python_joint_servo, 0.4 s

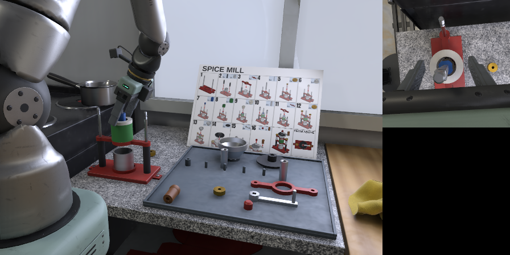R joints 18 28 18 117 30 41 65, 491 79 167, 0 46 -89, 100 -1 0, 73. Torso joints 564. Camera -289 -352 414, 91 27 -30, 29 -96 1
arm.servo_j([0.311, 0.497, 0.313, 2.035, 0.517, 0.711, 1.135])
arm.gripper.move(0.073)
torso.move(0.564)

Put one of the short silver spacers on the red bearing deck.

arm.servo_j([0.380, 0.496, 0.275, 1.989, 0.488, 0.797, 1.079])
